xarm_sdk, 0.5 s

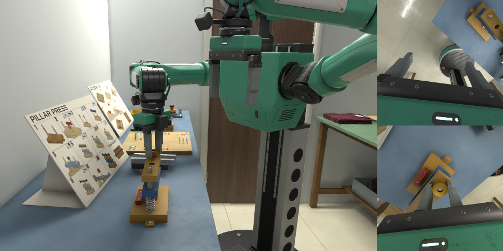R 594 106 149, -1 0 -100, -94 -33 1, 30. L 538 375 348, 0 0 -100, 0 -100 0, 110. Base. Camera 941 837 431, -52 -82 -24, -84 54 2
right.set_servo_cartesian([594.4, 105.7, 149.2, 179.5, 0.3, -70.5])
right.set_gripper_position(233)
left.set_servo_cartesian([538.5, 375.0, 348.1, 179.9, 0.1, 0.0])
left.set_gripper_position(850)
base.move(0.0, 0.0, 0.0)

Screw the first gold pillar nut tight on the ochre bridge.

right.set_servo_cartesian([594.9, 106.2, 149.2, 179.1, -0.3, -92.0])
right.set_gripper_position(0)
left.set_servo_cartesian([538.6, 375.2, 347.9, 179.9, 0.1, 0.0])
base.move(0.0, -0.1, 0.0)
